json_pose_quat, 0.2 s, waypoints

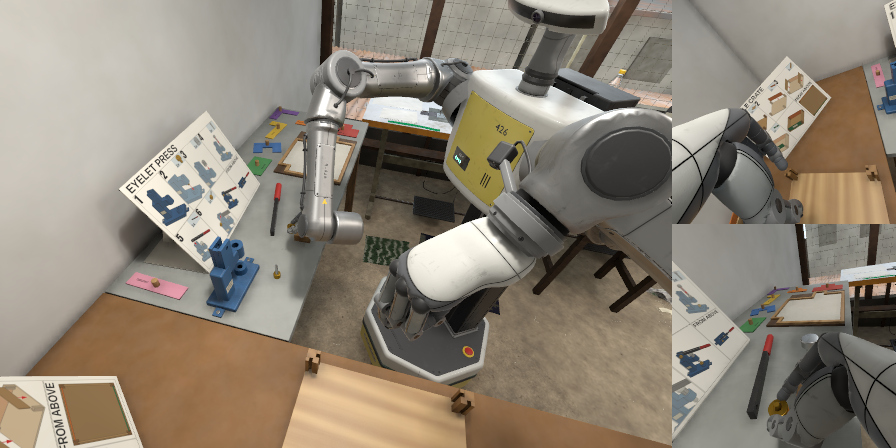R 591 -95 85, 62 -35 -70, -49 -87 0, 9, tips 16 32 134, 17 66 135, 7 48 68, -11 47 60. L 547 392 388, 0 0 -100, -100 0 0, 22, tips 14 -24 134, 16 -78 135, 7 -47 80, -11 -43 72. Base. Camera 714 541 712, -27 -67 -69, -95 31 7
{"right": {"position": [0.591, -0.095, 0.085], "rotation": [0.097, 0.893, -0.233, 0.372], "gripper": 0.009, "thumb": [0.016, 0.032, 0.134], "index": [0.017, 0.066, 0.135], "middle": [0.007, 0.048, 0.068], "ring": [-0.011, 0.047, 0.060]}, "left": {"position": [0.547, 0.392, 0.388], "rotation": [0.001, 0.707, -0.707, 0.000], "gripper": 0.022, "thumb": [0.014, -0.024, 0.134], "index": [0.016, -0.078, 0.135], "middle": [0.007, -0.047, 0.080], "ring": [-0.011, -0.043, 0.072]}, "base": [0.000, 0.000, 0.000]}

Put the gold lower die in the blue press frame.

{"right": {"position": [0.645, -0.062, 0.086], "rotation": [0.042, 0.917, -0.105, 0.382], "gripper": 0.000, "thumb": [0.017, 0.049, 0.129], "index": [0.019, 0.050, 0.129], "ring": [-0.011, 0.046, 0.060]}, "left": {"thumb": [0.014, -0.024, 0.135], "index": [0.016, -0.077, 0.135]}}
